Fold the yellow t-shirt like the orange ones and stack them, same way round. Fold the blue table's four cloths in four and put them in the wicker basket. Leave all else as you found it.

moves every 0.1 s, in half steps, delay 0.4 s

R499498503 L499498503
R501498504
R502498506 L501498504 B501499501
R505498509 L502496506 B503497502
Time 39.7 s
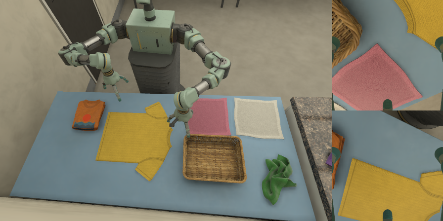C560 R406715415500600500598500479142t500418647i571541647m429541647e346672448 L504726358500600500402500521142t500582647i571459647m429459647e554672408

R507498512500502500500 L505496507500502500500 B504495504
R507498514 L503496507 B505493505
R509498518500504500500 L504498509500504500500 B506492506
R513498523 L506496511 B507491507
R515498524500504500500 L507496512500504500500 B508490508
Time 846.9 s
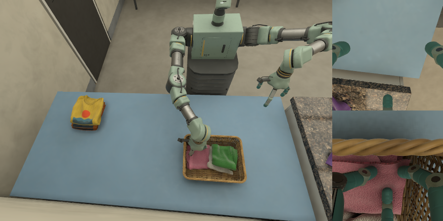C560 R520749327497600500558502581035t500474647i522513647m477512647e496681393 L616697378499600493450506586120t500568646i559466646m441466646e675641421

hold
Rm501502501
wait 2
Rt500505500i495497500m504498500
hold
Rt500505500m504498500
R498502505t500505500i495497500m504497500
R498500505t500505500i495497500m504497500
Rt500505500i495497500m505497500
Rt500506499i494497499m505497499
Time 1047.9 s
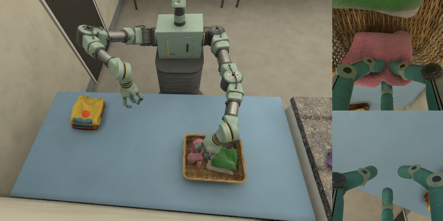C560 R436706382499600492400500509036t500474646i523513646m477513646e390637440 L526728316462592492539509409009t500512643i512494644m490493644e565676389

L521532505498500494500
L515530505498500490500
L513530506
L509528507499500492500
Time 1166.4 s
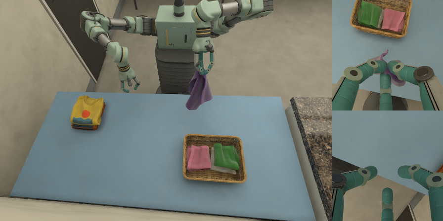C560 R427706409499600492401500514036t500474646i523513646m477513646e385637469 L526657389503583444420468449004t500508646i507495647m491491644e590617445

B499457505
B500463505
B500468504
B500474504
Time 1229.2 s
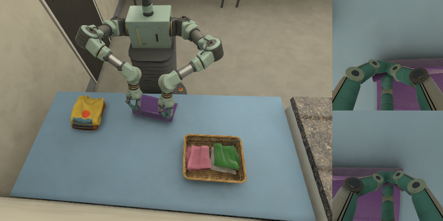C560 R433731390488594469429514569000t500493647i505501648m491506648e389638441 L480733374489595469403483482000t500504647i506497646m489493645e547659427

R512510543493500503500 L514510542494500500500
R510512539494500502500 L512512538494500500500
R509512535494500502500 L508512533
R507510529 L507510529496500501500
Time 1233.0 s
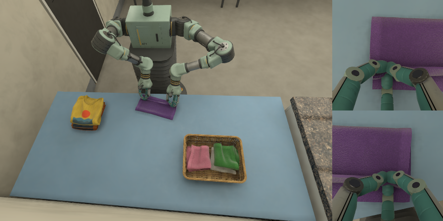C560 R443750419485588455429522567000t500493647i505501647m491506648e408644437 L490750403485588455404476485000t500504647i506497646m489493645e563669434

R496498501
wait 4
R498498501 L498498501
R495498498 L495498498 B499501500
R490498495 L492498495 B497503500
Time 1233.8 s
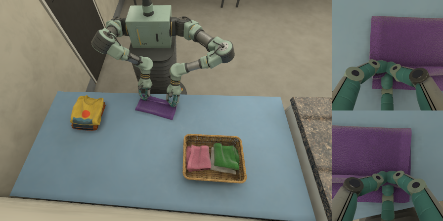C560 R443750419485588455429522567000t500493647i505501647m491506648e408644437 L490750403485588455404476485000t500504647i506497646m489493645e563670434

R486498492 L486496492 B494505501
R483498489 L483496489 B493506501
R480498486 L479496484 B491507501
R473498480 L473496480 B490509501
R470498477500502500500 L469498475 B489510501
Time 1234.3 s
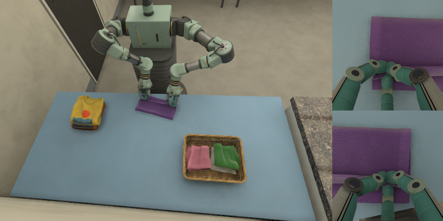C560 R443750419485588455429522567000t500493647i505501647m491506648e408644437 L490750403485588456404476485000t500504647i506497646m489493645e563670434

R469496475 L469496475 B488510501
R469498473 L469498473 B487510502
R464498473 L466496472 B487511502
R464498473 L464496473500502500500 B487512502
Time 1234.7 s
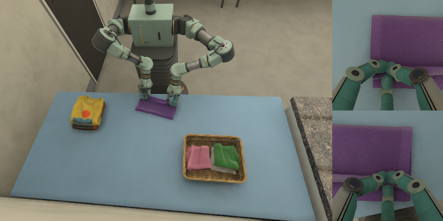C560 R443750419485588455429522567000t500493647i505501647m491506648e408644440 L490750403485588455404476485000t500504647i506497646m489493645e564670435

R464498473e469500503 L463498471 B487511501
R467498474 L466498472 B488511501
R467496476 L467498474 B489510501
R470498477 L469496475 B490509501
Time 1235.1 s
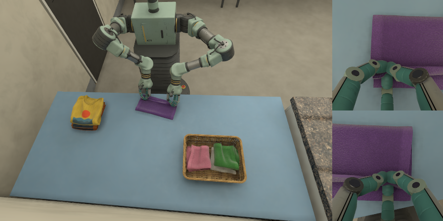C560 R444750419484588455429522567000t500493647i505501647m491506648e408644444 L491750404485588455404476485000t500504647i506497646m489493645e564670437

R473498478 L473498478 B490508501
R477498483 L476496481 B492507501
R480498486500502500500 L480496486e475498490 B493506501
R486496490 L486496490 B496504501
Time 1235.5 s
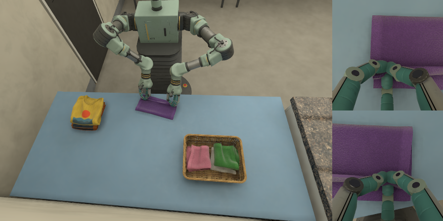C560 R444750419485588455429521567000t500493647i505501647m491506648e408644449 L491750403485588456404476485000t500504647i506497646m489493645e564670439

R491498493 B497502500
L495498498
hold
hold
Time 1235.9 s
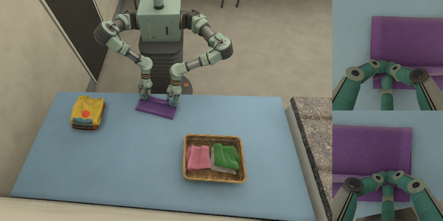C560 R443750419485588455429521567000t500493647i505501647m491506648e408644453 L490750403485588456404476485000t500504647i506497646m489493645e563671441

hold
hold
R499500503 L501500502
R499504503e489518493 L499502503
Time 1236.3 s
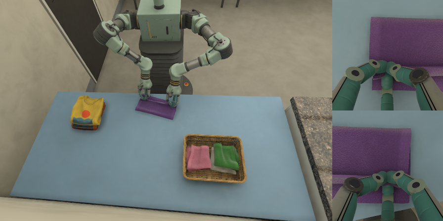C560 R443750419484588456429521567000t500493647i505501647m491506648e408644453 L490750403485588456404476485000t500504647i506497646m489493645e562670441

R499506503e486524492 L499506503
R499508503e482528492 L499506503
R499508503e482528492 L499508503
R499506503e485526493 L499506503
R499504503e489520493 L499504503
hold
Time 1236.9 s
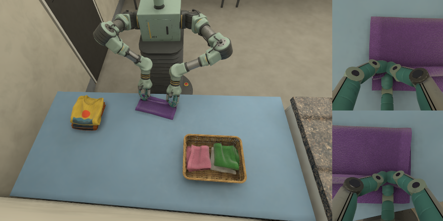C560 R443750419484588455429521567000t500493647i505501647m491506648e407645453 L490750403485588456404476485000t500504647i506497646m489493645e562670441

hold
hold
hold
hold
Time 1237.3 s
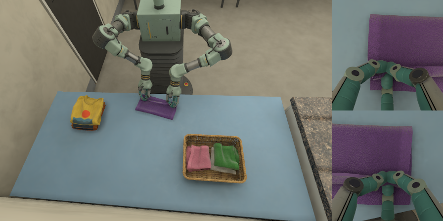C560 R443752419484588456429521567000t500493647i505501647m491506648e404649452 L490752403485588456404476485000t500504647i506497646m489493645e562671441

L501500502
hold
L501502502
hold
L500502500
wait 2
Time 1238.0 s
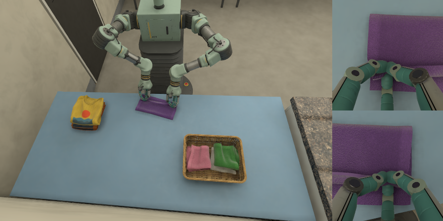C560 R443752419484588455429521567000t500493647i505501647m491506648e404649452 L490752403485588456404476485000t500504647i506497646m489493645e562672441

L499500503
hold
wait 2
R499498503500498500500 L500500506500498500500
R500498504 L500500511
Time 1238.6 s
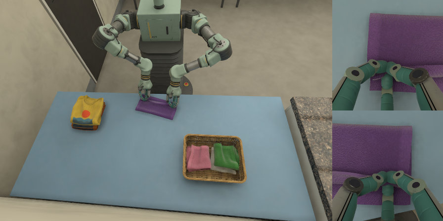C560 R443752419484588455429521567000t500493647i505501647m491506648e404649452 L490753403485588456404476485000t500504647i506497646m489493645e562672441

R498498507502494499500 L502500516502494499500
R499498509502494499500 L501500521502494499500
R498498511502492499500 L501500525502492499500
R499498513502490499500 L502500527502492499500
R499498513504490499500 L503500531504490499500
R499498515504488499500 L504500533504490499500
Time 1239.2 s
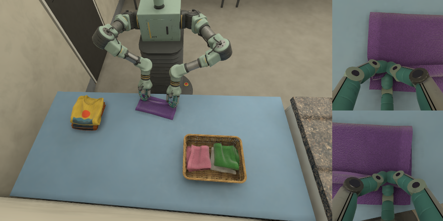C560 R443752419485588456428521567000t500493647i505501647m491506648e404649452 L490753403485588456404476484000t500504647i506497646m489493645e562672441

R499498515504490499500 L503500535504488499500
R499498515504488499500 L501500536504488499500
R497498514503488501500 L503500535504488499500m534521470
R497500516503488501500 L503500535504490499500
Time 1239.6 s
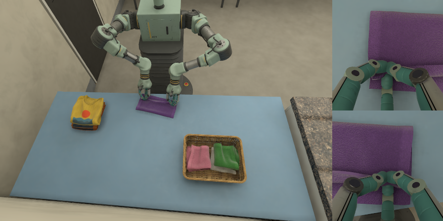C560 R443752421488589456425521563000t500493647i505501647m491506648e402649452 L490753407487589456405476479000t500504647i506497646m489493645e562672441

R499500515503490501500 L503500535504490499500
R499498515504490499500 L503500535504490499500
R499498513504490499500 L502500533504488499500
R499498513504490499500 L501500532502490499500
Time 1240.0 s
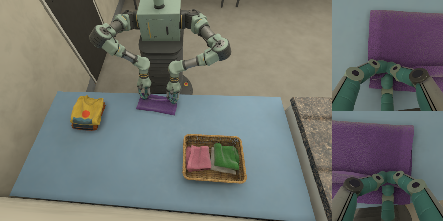C560 R443752423491590457422520559000t500493647i505501647m491506648e400648453 L491753412491590457406477473000t500504647i506497646m489492645e561671440

R500500513502490499500 L500500530502490499500
R500500511502492499500 L502500527502492499500
R499500509502494499500 L501500525503492501500
R499498509502494499500 L501500521503494501500
